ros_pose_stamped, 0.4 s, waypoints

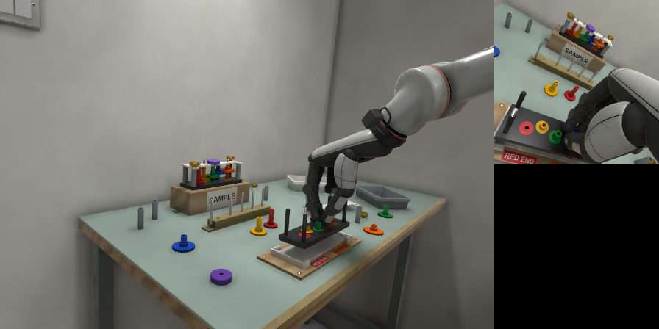R 472 258 872, 3 8 -100, 90 43 6, 0, tips 22 58 176, 33 76 177, 9 78 177, -14 61 80, -31 59 72. Base. Camera -83 515 1065, 97 -16 -17, -15 -99 7
pose: {position: {x: 0.4720, y: 0.2578, z: 0.8722}, orientation: {x: -0.530, y: -0.847, z: -0.043, w: 0.007}}
gripper: {position: 0.0000}
thumb: {thumb_x: 0.0218, thumb_y: 0.0577, thumb_z: 0.1759}
index: {index_x: 0.0333, index_y: 0.0758, index_z: 0.1773}
middle: {middle_x: 0.0091, middle_y: 0.0782, middle_z: 0.1774}
ring: {ring_x: -0.0144, ring_y: 0.0610, ring_z: 0.0797}
little: {little_x: -0.0312, little_y: 0.0590, little_z: 0.0724}
base: {forward: 0.0000, left: 0.0000, turn_left: 0.000}

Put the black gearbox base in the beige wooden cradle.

pose: {position: {x: 0.4740, y: 0.2577, z: 0.8620}, orientation: {x: -0.526, y: -0.849, z: -0.044, w: 0.009}}
thumb: {thumb_x: 0.0193, thumb_y: 0.0680, thumb_z: 0.1725}
index: {index_x: 0.0329, index_y: 0.0737, index_z: 0.1763}
middle: {middle_x: 0.0087, middle_y: 0.0703, middle_z: 0.1735}
ring: {ring_x: -0.0143, ring_y: 0.0606, ring_z: 0.0798}
little: {little_x: -0.0304, little_y: 0.0588, little_z: 0.0729}
base: {forward: 0.0005, left: 0.0000, turn_left: 0.000}
